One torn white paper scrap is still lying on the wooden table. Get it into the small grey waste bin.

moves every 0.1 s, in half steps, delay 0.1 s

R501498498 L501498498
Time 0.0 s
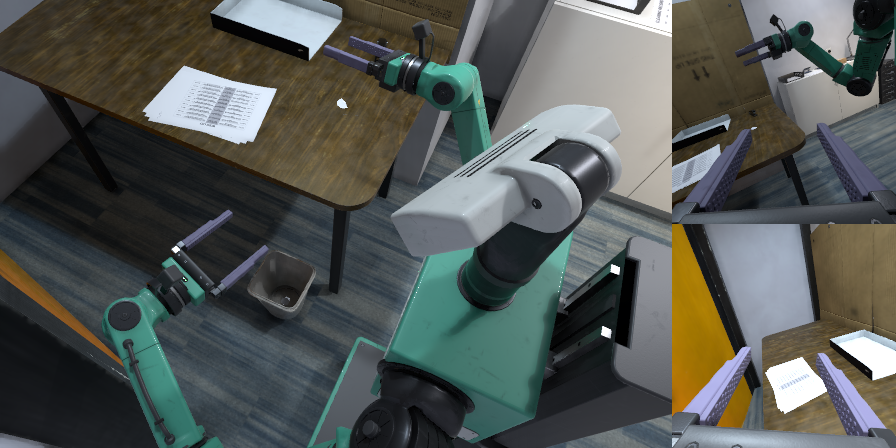C558 R501641438418507556555531577080e582692372 L462672350566507575573520434080e468673245

R501510508498502496500
R503530525495504491500
R506550543491506485500
R506564556488508480500
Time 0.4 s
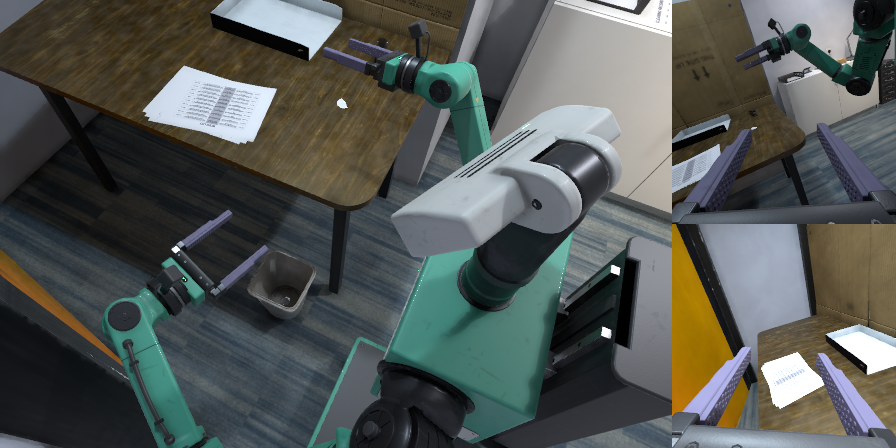C558 R501646442419513557558531575080e582692372 L462672350566507575573520435080e468673245

R507574562486510476500
R507576562486510476500
R508576560484510475500
R509578559484510475500
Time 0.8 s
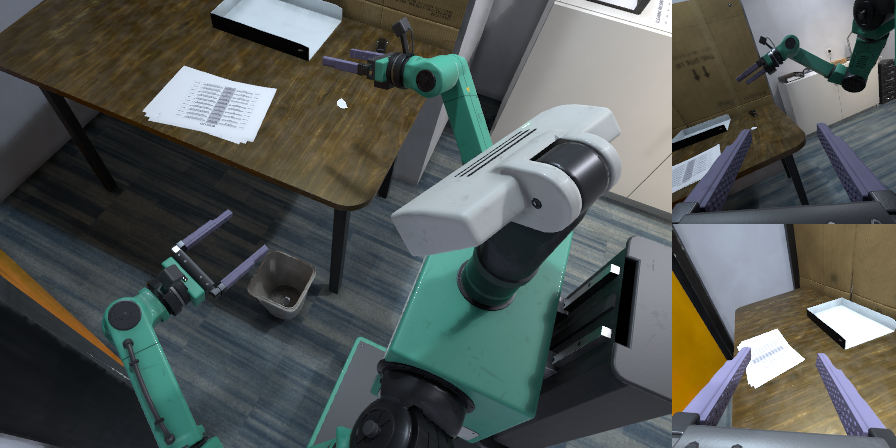C558 R502664458428535560569527567080e583688380 L462672350566507575573520435080e468673245

R511578557486512473500
R512578556486512473500
R513578554486512473500
R512580553484512475490
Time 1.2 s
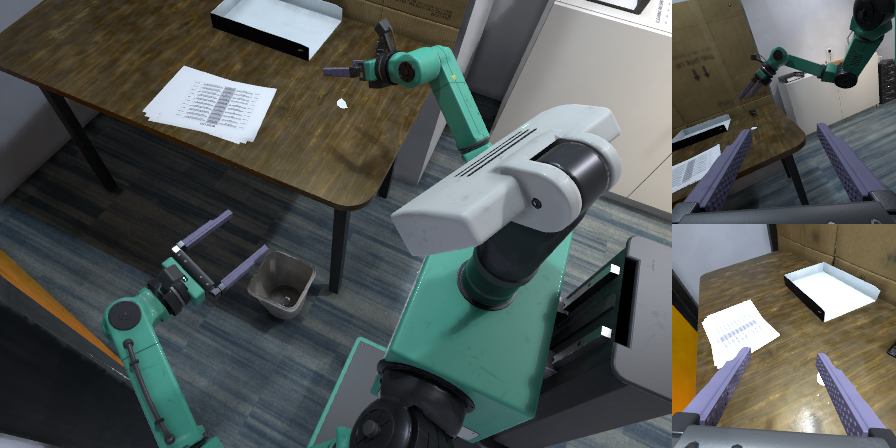C558 R504680469441553560578520559080e583684385 L462672350566507575573520435080e468673245

R513580551484510475500
R514580550486510473480
R514582547486512473500
R513580544486512473500e455478533
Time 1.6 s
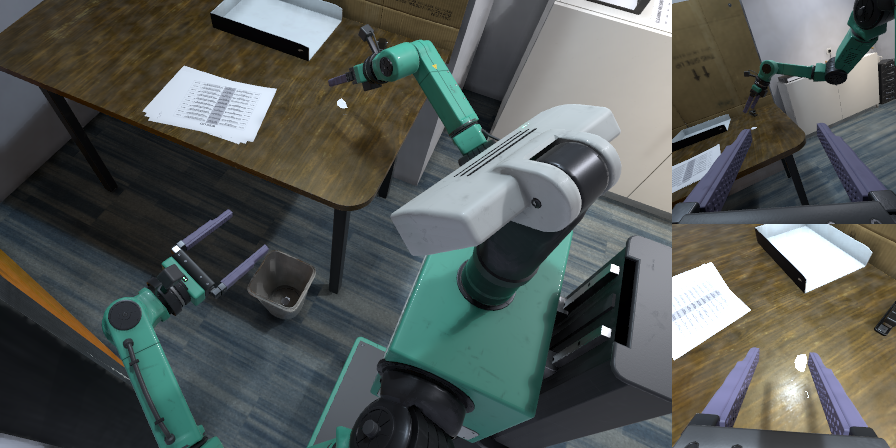C558 R507699481458571557586510551060e579678394 L462672350566507575573520435080e468673245

R513568536487510477500
R511550524491508483500
R508528512496504489500
R503508502
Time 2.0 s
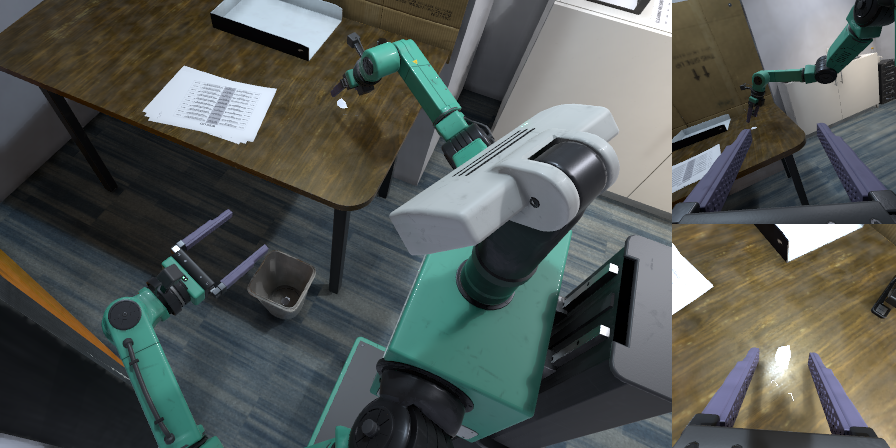C558 R509714489474581552590500544060e569673400 L462672350566507575573520435080e468673245

hold
R500496497500500500500
hold
R501498498500500500490
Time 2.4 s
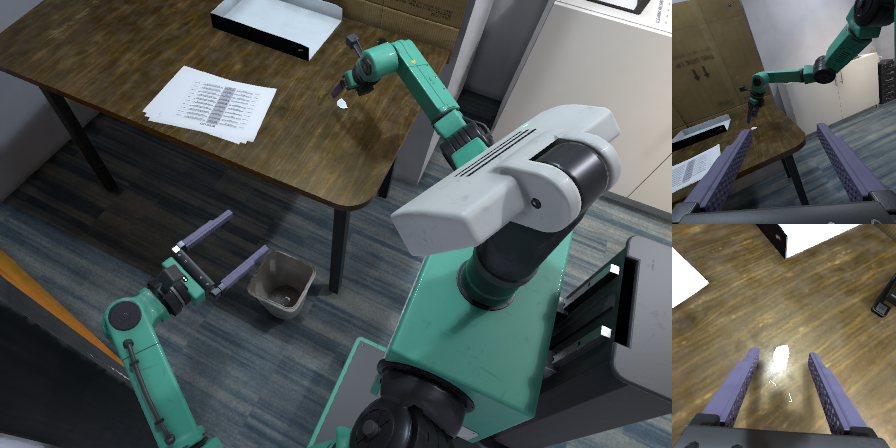C558 R509714489474582552590500544060e569673400 L462672350566507575573520435080e468673245

R497510500
R490530503
R489540504e486498502
R493540505e490496503
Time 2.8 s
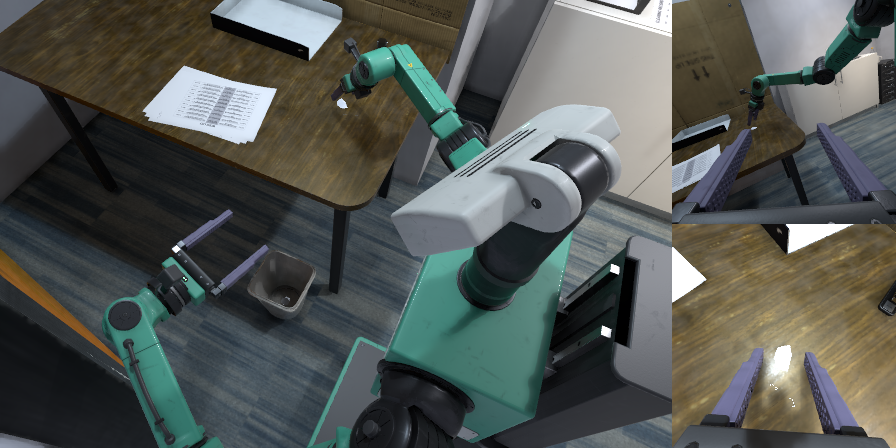C558 R508719489474582552590500544050e567673400 L462672350566507575573520435080e468673245

R499530502
R500522497
R501514498
R501508498
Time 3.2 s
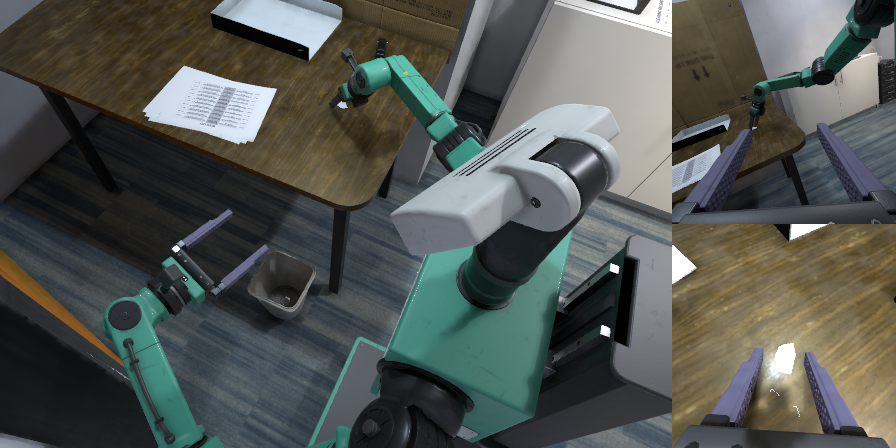C558 R507726490474582552590500544050e566673401 L462672350566507575573520434080e468673245

R501506498
hold
hold
R501506498498500499460
R501506498498500499460
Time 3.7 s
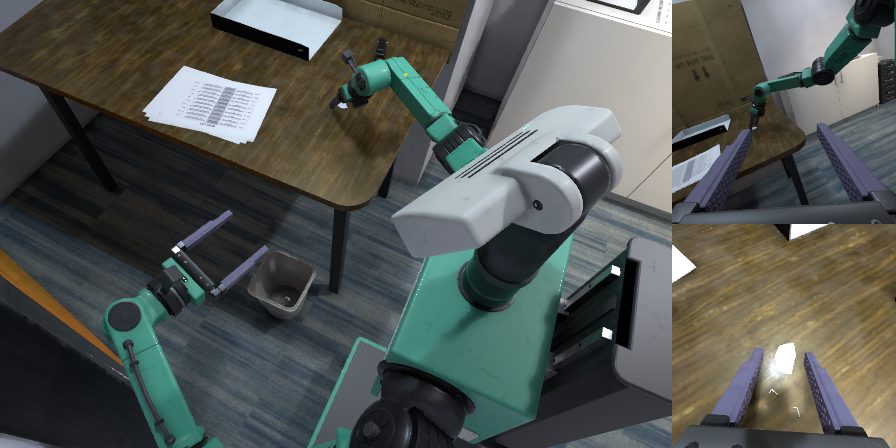C558 R507726490474581552590500544050e565674400 L462672350566507575573520435080e468673245

R502506497500500500460
R502506497500500500460
R500506497498500499485
R501508498
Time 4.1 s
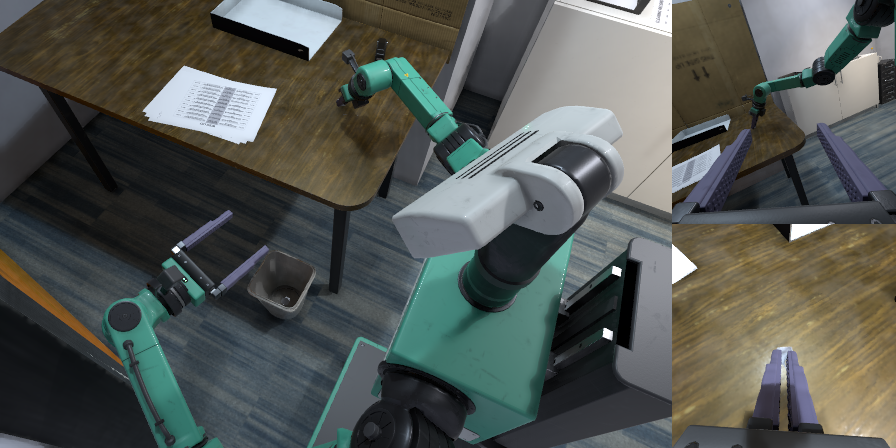C558 R507726490473581552590501544002e566674400 L462672350566507575573520435080e468673246

R501502498
R501484496
R497462490
R491442480
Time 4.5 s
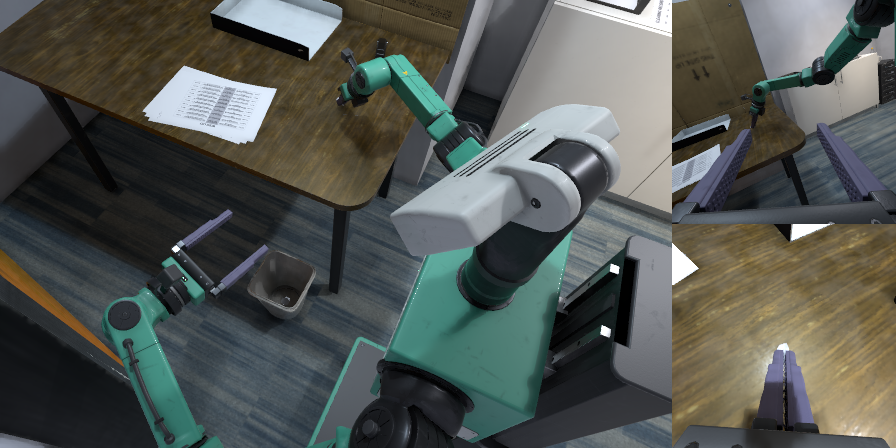C558 R507724490474582552590500544001e566673401 L462672350566507575573520434080e468673245

R487442472
R491462480
hold
hold
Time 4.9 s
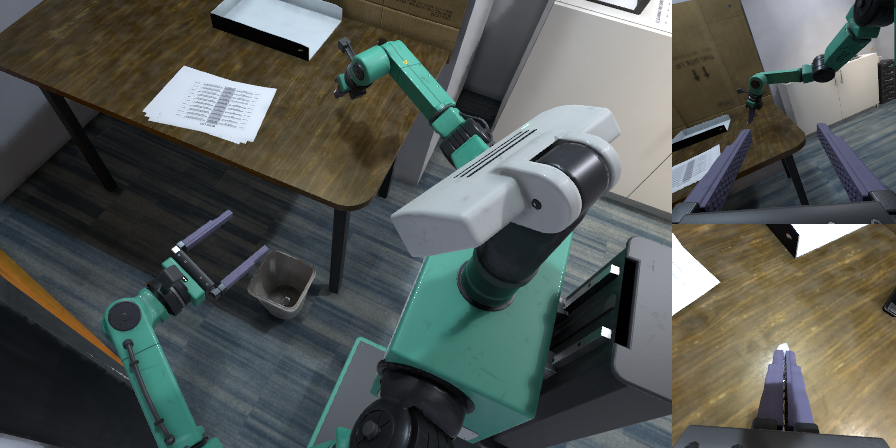C558 R505714486474582552590500544001e569671401 L462672350566507575573520434080e468673245

hold
hold
hold
R501496496
R502494494
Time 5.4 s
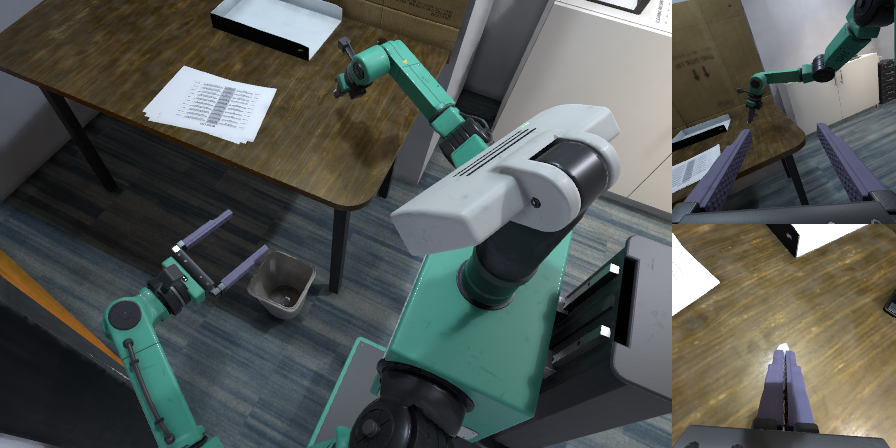C558 R505714486474582552590500544001e569671402 L462672350566507575573520434080e468673245

hold
hold
hold
R488494473500496500500
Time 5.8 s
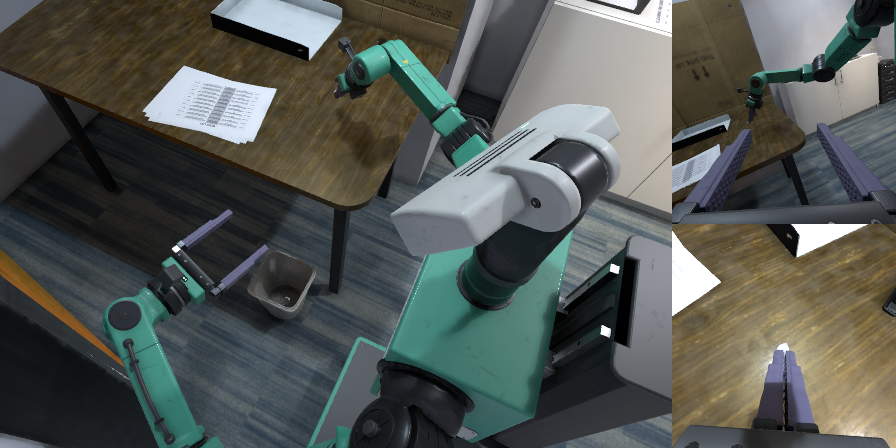C558 R505714486474582552590500544001e569671401 L462672350566507575573520434080e468673245

R474492446500492500500e511516486
R463492422499488502500
R455490405499484502500
R452490400497480500500
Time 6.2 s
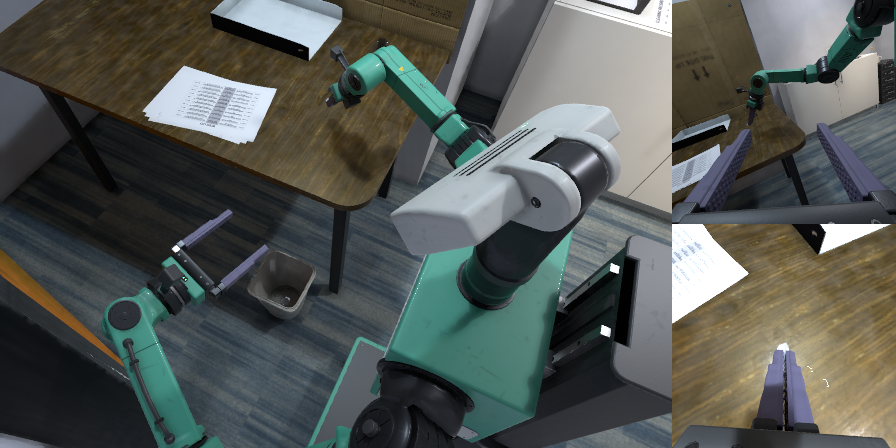C558 R497712470469581550585500552001e573675398 L462672350566507575573520434080e468673245

R451492397496480502500
R451494397496480502500e501518486
R454496397497478500500
R456498395497478500500
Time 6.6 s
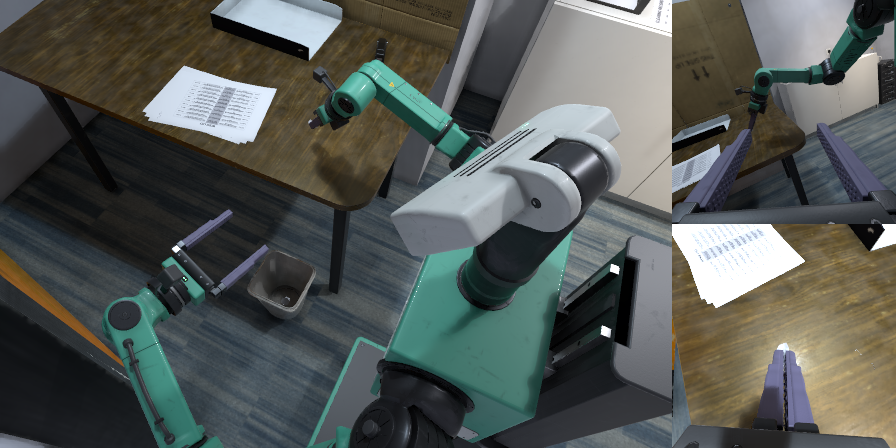C558 R487711451463582544578502563001e575677396 L462672350566507575573520434080e468673245

R456500395496478502500
R458504395496476502500
R461510395496474502500e488518486
R463520396496474502500
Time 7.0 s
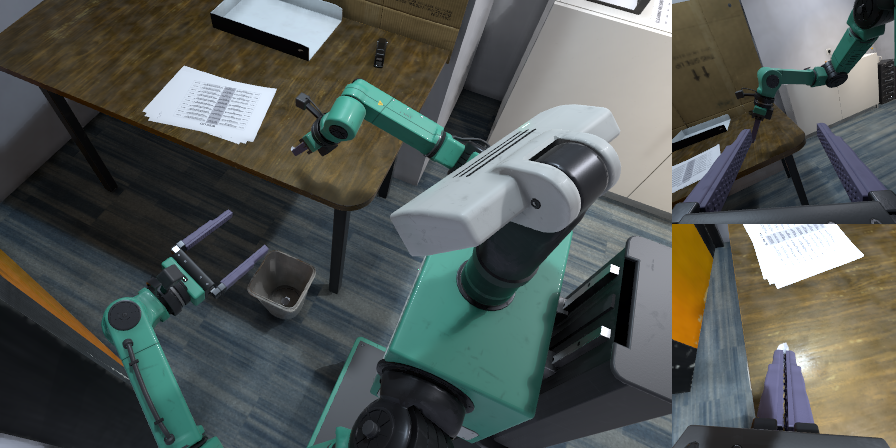C558 R477713426454582534564504577001e573681393 L462672350566507575573520434080e468673245

R466528399497474500500
R471542402497474500500
R477556407494474501500
R484568418494476501500
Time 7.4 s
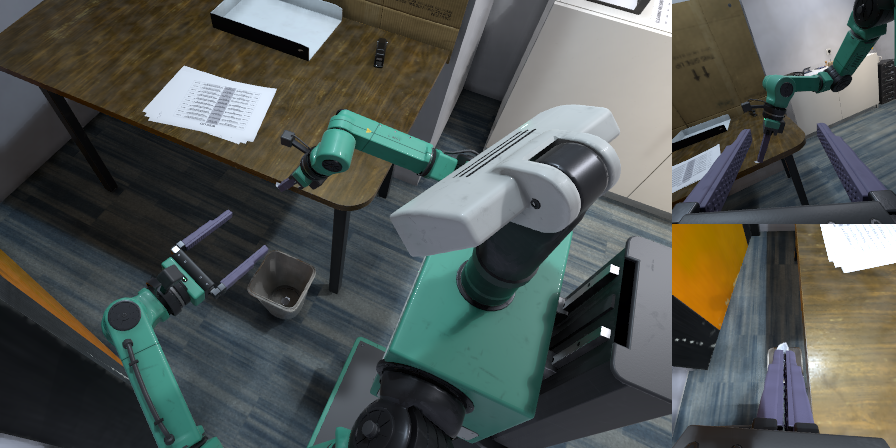C558 R470720407449583524550505586001e572684390 L462672350566507575573520434080e468673245

R488578429497480500500
R491586437497482500500
R497590443497484500500e502522466
R499594450499486502500e499522466
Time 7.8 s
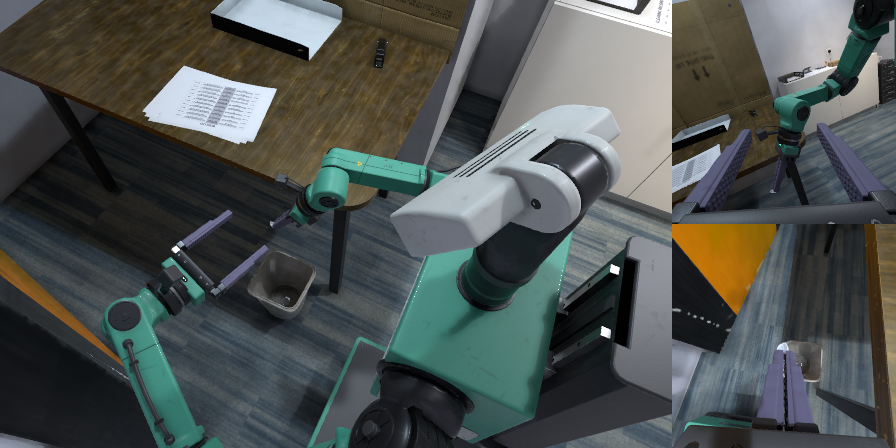C558 R467741390447584513535508593001e572689383 L462672350566507575573520435080e468673245

R499594456499490502500
R501576467499492502500
R501554480
R502530488500498500500
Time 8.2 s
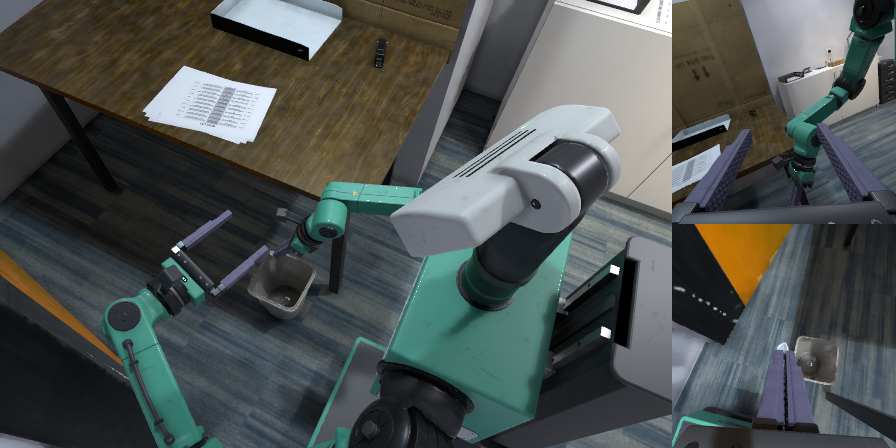C558 R467757383446583509530509595001e571692379 L462672350566507575573520435080e468673245

hold
hold
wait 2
R502498501
R500500503
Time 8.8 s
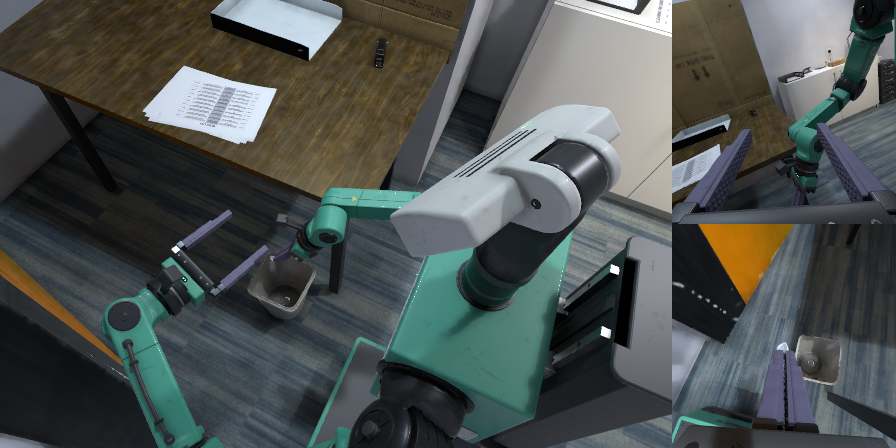C558 R467759382446583509529508595001e570693378 L462672350566507575573520435080e468673245

R500500503
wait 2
R503500500 L501500498
R503506500e499508502 L501506498e499508502
R500512500e497516500 L503514500e499516502
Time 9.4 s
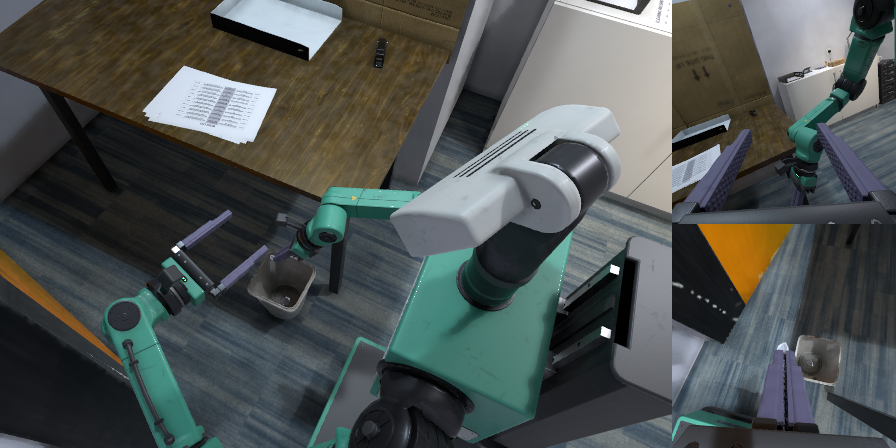C558 R467760383445583509529508595001e570693378 L462673350566507575573520435080e468674245

R500518500e497522500 L503518500e499522502
R501526498e498528499 L501524498e499528502
R501534498e498536499 L501532498e499534502
R501538498e497540500 L501540498e499540502
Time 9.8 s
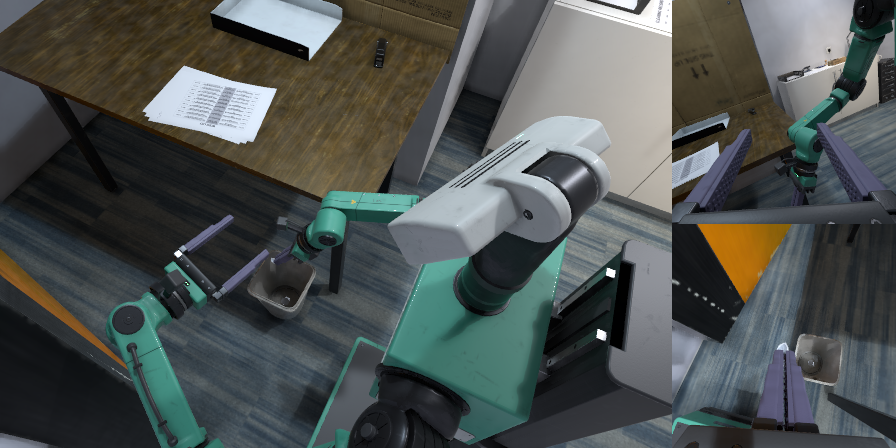C558 R467765383446583509529508595001e570700377 L462678350566507575573520434080e468680245

R500544500e497542500 L501546498e502544501
R500550500e496542499 L503550500e503546502
R501546498e497542498 L503546500e500542503
R501538498e498540499 L501540498e499540502
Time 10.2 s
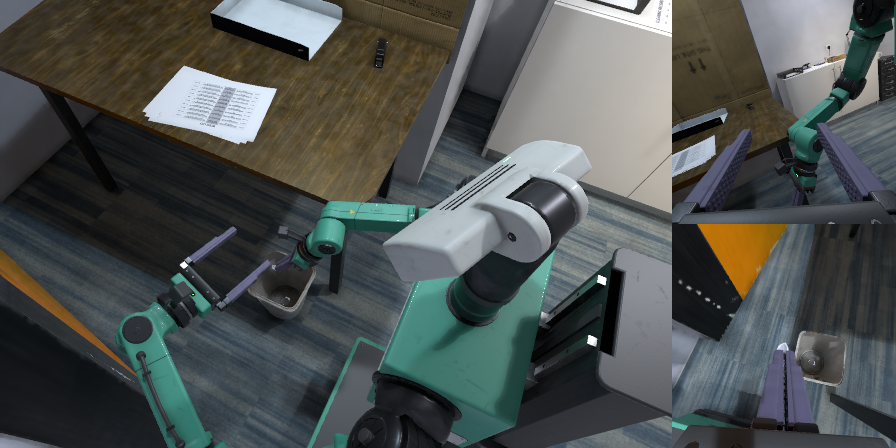C558 R467776383446583509529508595001e570709377 L462689350566507575573520435080e468690246

R503536500e499540502 L501536498e499540502
R502538501e499540502 L503538500e499540502
R500540500e498540499 L503538500e499540502
R501540498e498540499 L501540498e500540503
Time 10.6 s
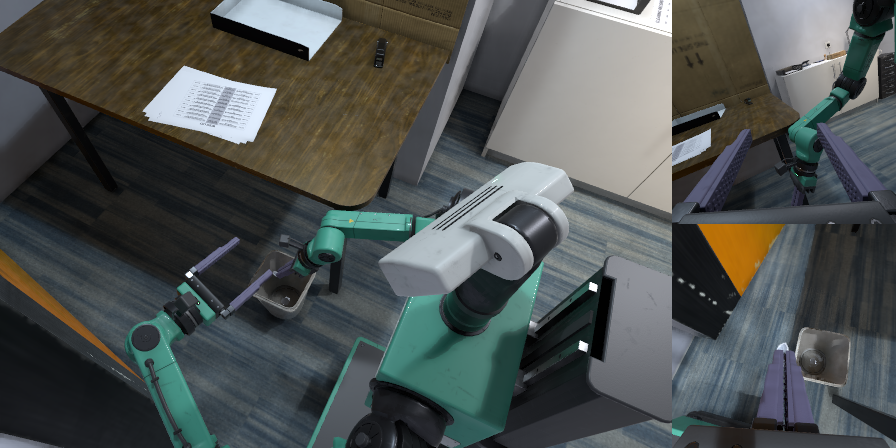C558 R467784383446583509529508595001e570716377 L462697350566507575573520435080e468696246

R501538498e500540500 L501538498e500540503
R501536498e499540502 L501536498e499540502
R500538500e499540502 L501538498e499540502
R500538500e499540502 L501538498e499540502
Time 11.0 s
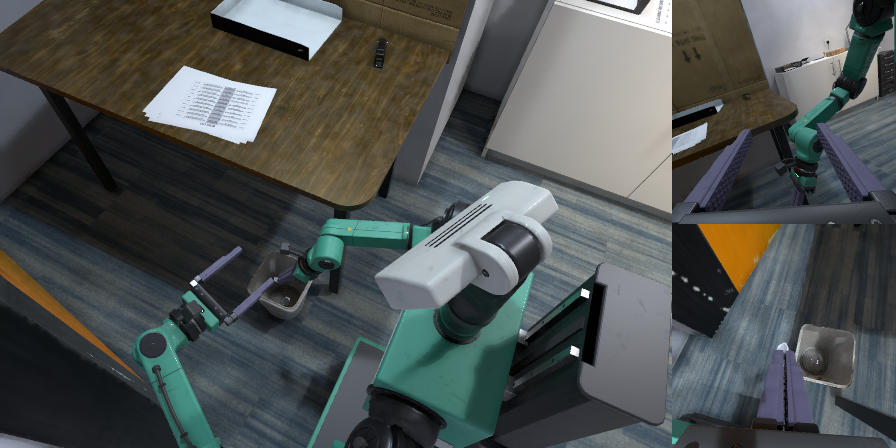C558 R467794383446583509529508595001e570727377 L462707350566507575573520435080e468708246

R501540498e498542499 L503540500e499540502
R503538500e500542500 L503540500e499540502
R502540501e498542499 L501540498e500542503
R500540500e497540500 L501540498e500542503
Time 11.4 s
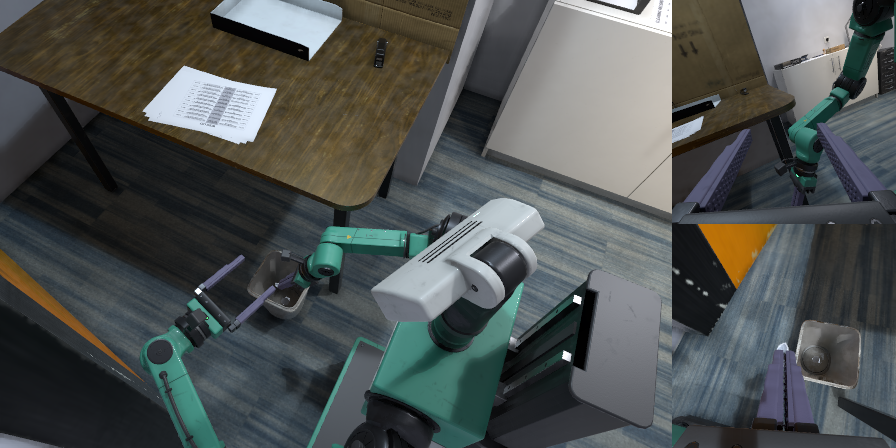C558 R467802383446583509529508595001e570734377 L462715350566507575573520434080e468714245

R501538498e497540500 L501538498e499540502
R501536498e500540500 L502536501e499540502
R500538500e497540500 L502538501e499540502
R500538500e497540500 L501538498e499540502
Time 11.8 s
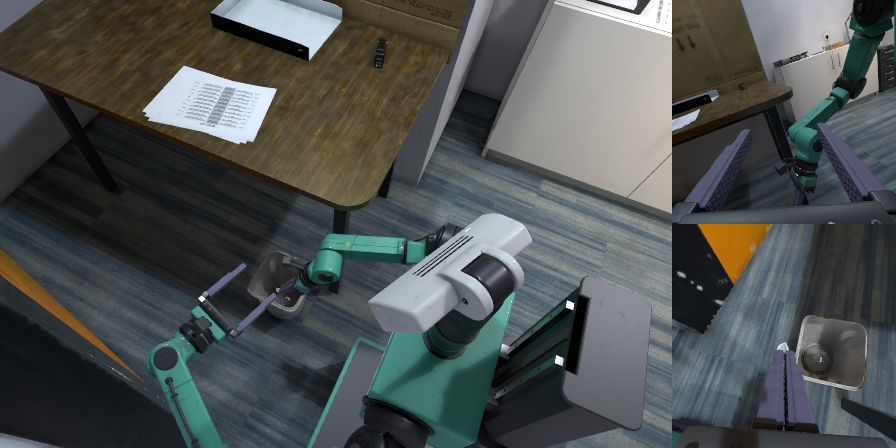C558 R467811383446583509529508595001e570743377 L462724350566507575573520435080e468723246

R501540498e500540500 L501540498e500540500
R501538498e500540500 L501538498e500540500
R502538501e500540500 L501538498e499540502
R502538501e500540500 L501538498e500540503
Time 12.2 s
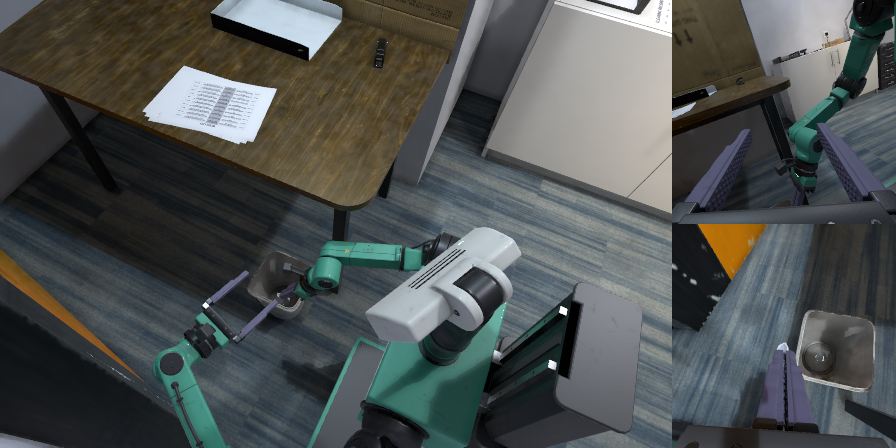C558 R467821383445583509529508595001e570754377 L462734350566507575573520435080e468734246

R501538498e497540500 L503538500e500540503
R501538498e497540500 L503538500e499540502
R500538500e497540500 L501540498e499540502
R500536500e499540502 L500536500e499540502
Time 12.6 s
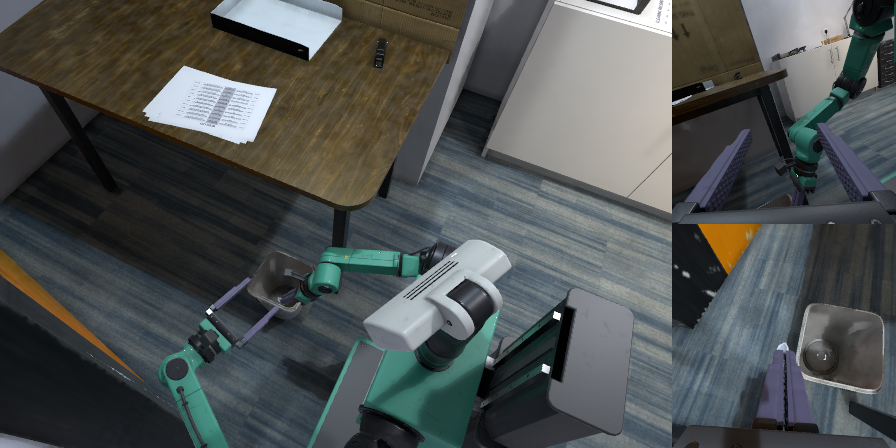C558 R467830383446583509529508595001e570763377 L462743350566507575573520434080e468743246

R500536500e500540500 L500538500e499540502
R500538500e498540499 L503538500e499540502
R501540498e498540499 L503538500e500540500
R501538498e500540500 L501538498e500540500
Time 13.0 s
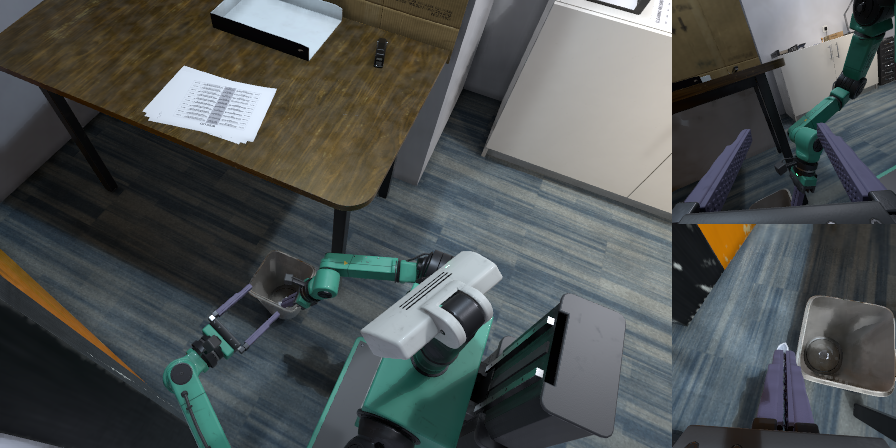C558 R467837383446583509529509595001e570770377 L462750350566507575573520434080e468750246

R501534498e500540503 L501534498e499540502
R500526500e500540503 L501528498e497538500
R500520500e500530503 L500520500e497528500
R500514500e499518502 L500512500e499516502
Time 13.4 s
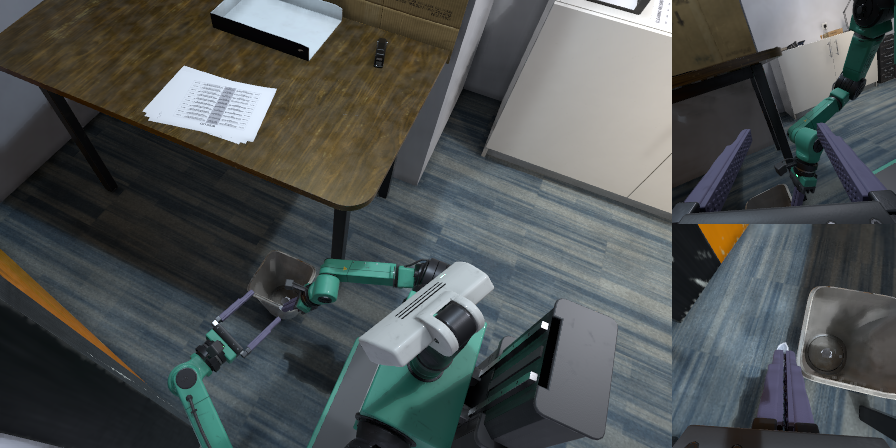C558 R467846383445583509529508595001e570780378 L462759350566507575573520434080e467760245

R500506500e498506499 L501506498
Re498502499
hold
hold
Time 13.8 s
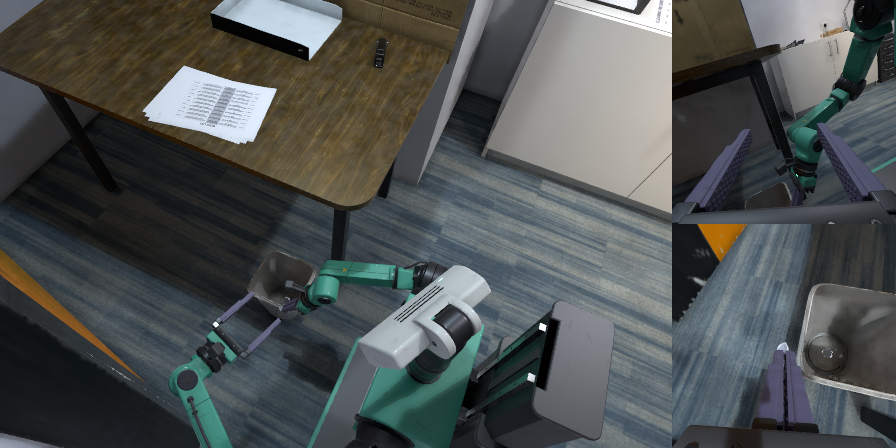C558 R467847383445583509529508595001e570781378 L462760350566507575573520434080e467761245

R500500503
R501504524500506500500
R500510551500514500500
R499518576500520500500
R496528589500526500500
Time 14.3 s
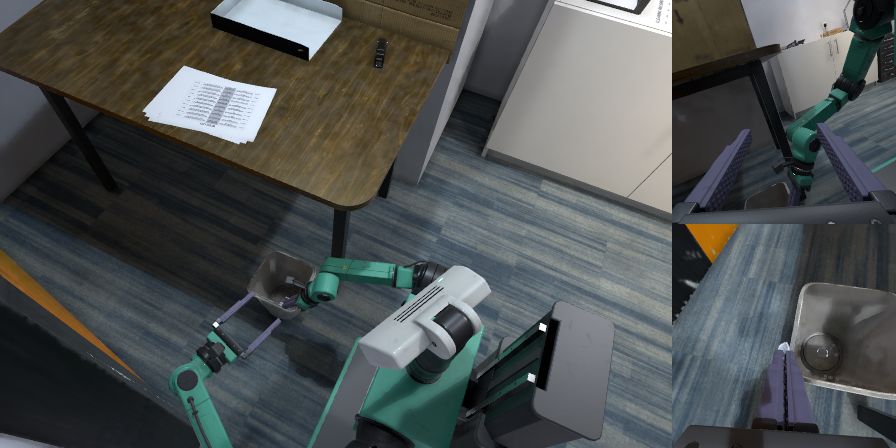C558 R467848388446584512534509594001e569781378 L462760350566507575573520435080e467761245

R494540587500526500500
R492552581503524500500
R489566568503520500500
R487574551503516500500
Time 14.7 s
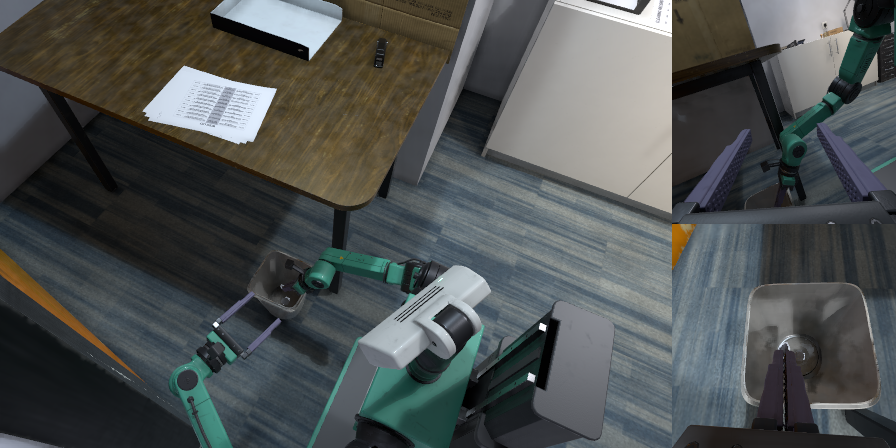C558 R465859409450584522552509585001e558781379 L462760350566507575573520435080e467761245

R488566531502510501500
R492550514
R496524505503502500500
R500506500
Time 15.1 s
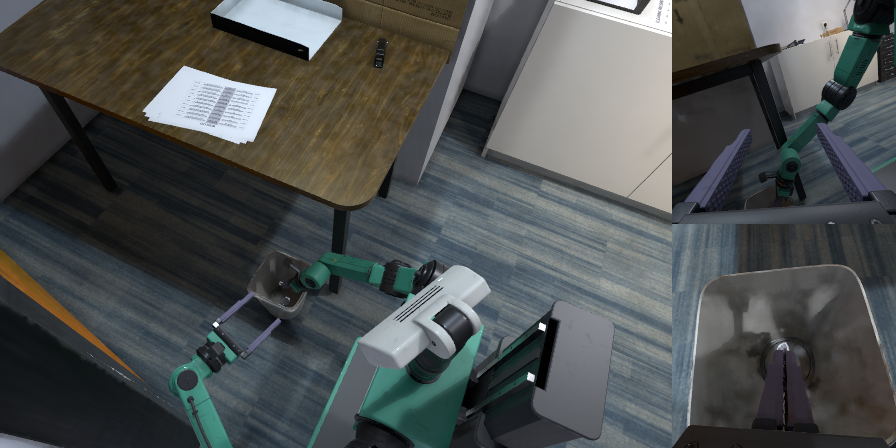C558 R463872415451584525557509581001e547780378 L462760350566507575573520435080e467761245

hold
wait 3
R500498500500500500540
R500498500500500500540
R501498498500500500540
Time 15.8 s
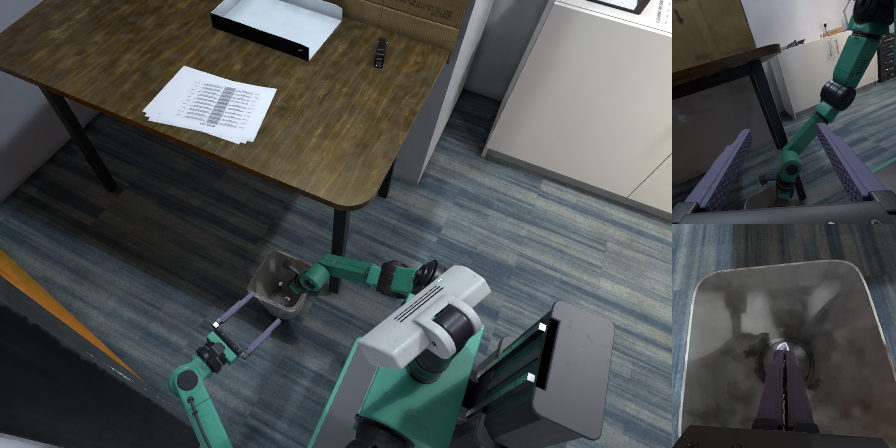C558 R463873416452584526558508581001e546780378 L462760350566507575573520435080e467761245

R501498498499500502540
R500498500500500500515
hold
hold
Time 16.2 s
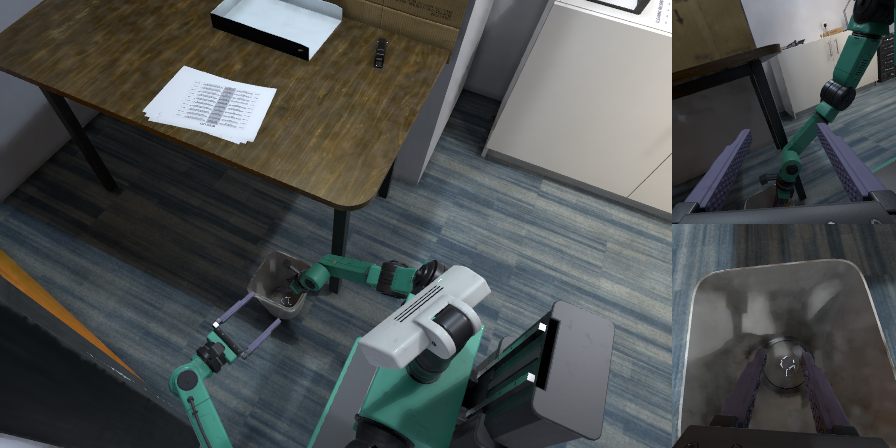C558 R462873416452584526558508581046e546780378 L462760350566507575573520434080e467761245

hold
R504486498
R508464496
R512440494
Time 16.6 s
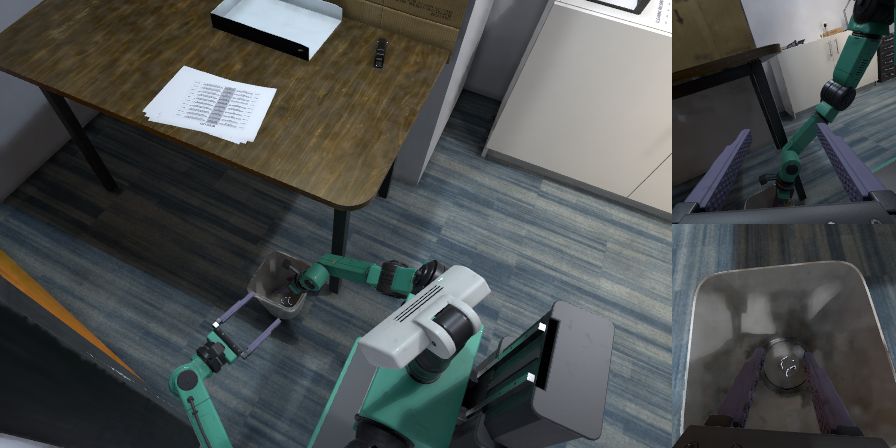C558 R463872415452584526558508581046e547780378 L462760350566507575573520434080e467761245

R516422490
R519414489
R522412489
R522422489497500500534e545492508
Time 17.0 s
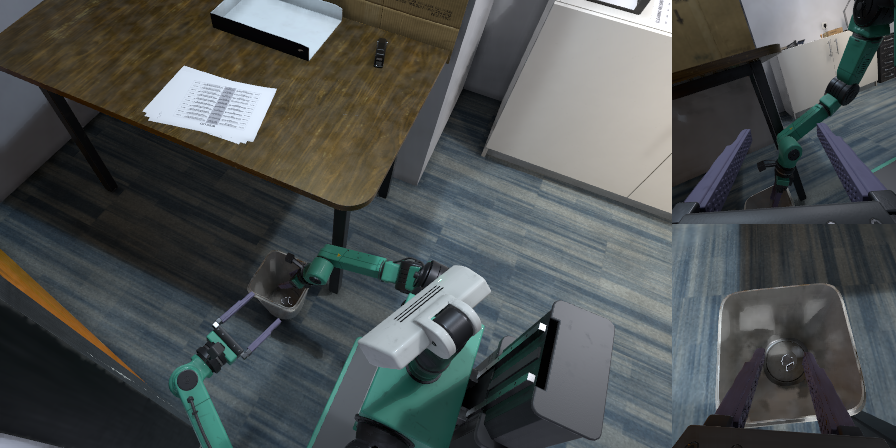C558 R466856413452584527558507581046e561780380 L462760350566507575573520434080e468761245

R520440488
R513464493500500500500
R505486497
hold
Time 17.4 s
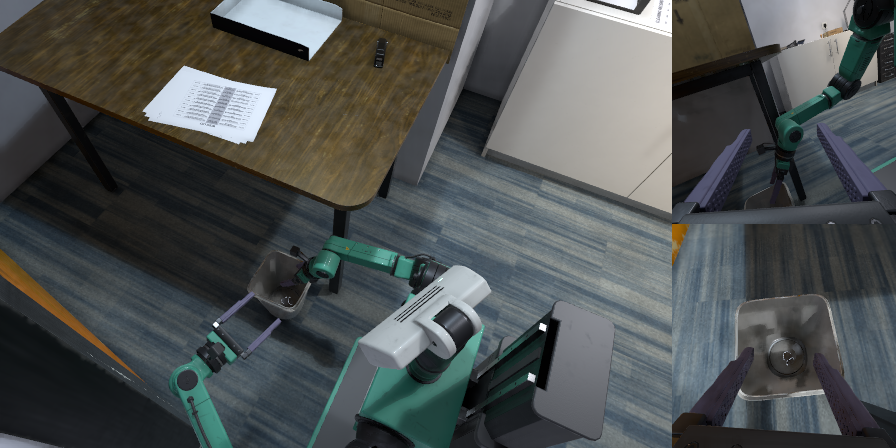C558 R470843411452583526558508581080e569779382 L462760350566507575573520434080e467761245

hold
hold
hold
hold
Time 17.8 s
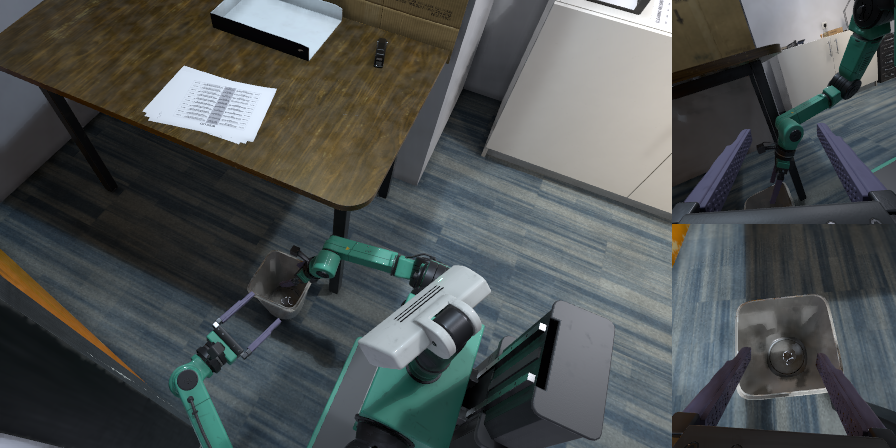C558 R470843411452584526558508581080e569779382 L462760350566507575573520434080e467761245

hold
hold
hold
hold
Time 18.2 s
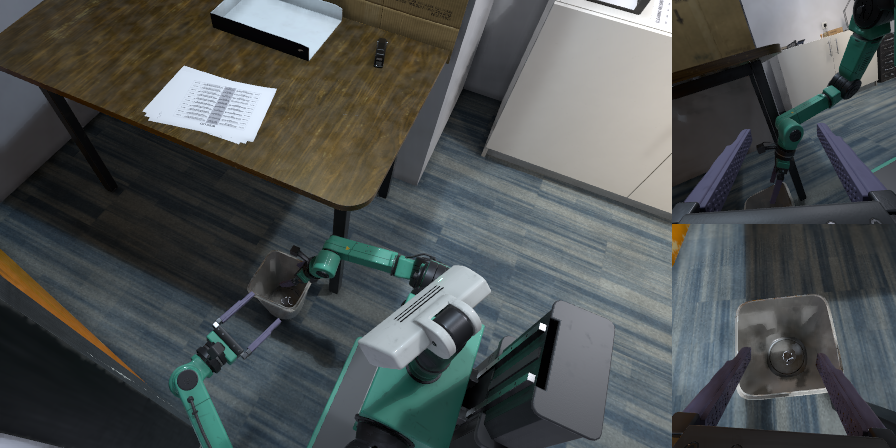C558 R470843411452584526558508581080e569779382 L462760350566507575573520434080e467761245

done
